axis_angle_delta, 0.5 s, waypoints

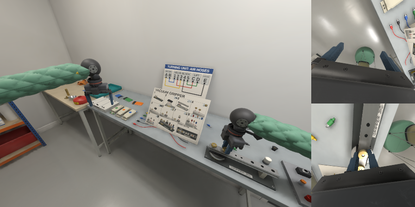R 444 -447 84, 0 0 -100, -94 33 0, 26. L 743 217 259, 0 0 -100, 0 -100 0, 110. Base. Camera 150 -17 572, 86 -14 -50, -16 -99 0

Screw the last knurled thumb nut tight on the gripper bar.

right position: 0.0 0.0 -0.1; rotation: 0.07 0.04 -1.00 1.1; gripper: 4.1
left position: 0.0 0.0 0.0; rotation: -0.71 -0.71 0.01 0.1
base: 0.0 0.0 0.0
